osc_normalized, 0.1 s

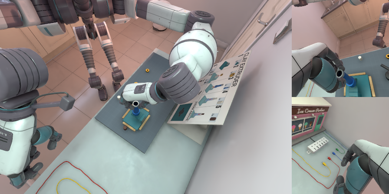R 835 -215 258, 0 0 -100, 73 -69 0, 18, tips 24 32 133, 26 85 135, 8 54 93. L 735 82 171, 2 -2 -100, 53 85 0, 15, tips 21 -41 153, 34 -80 154, 9 -74 154. Camera 958 2 689, -42 22 -88, 36 93 6

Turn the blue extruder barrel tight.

[0.001, 0.002, 0.000, 0.000, 0.000, 0.000, 0.70, 0.000, 0.000, 0.000, 0.000, 0.000, 0.000, 0.000, 0.000, 0.000, 0.006, 0.001, 0.002, 0.005, -0.004, -0.322, 1.00, 0.000, 0.000, 0.000, 0.000, 0.000, 0.000, 0.000, 0.000, 0.000]
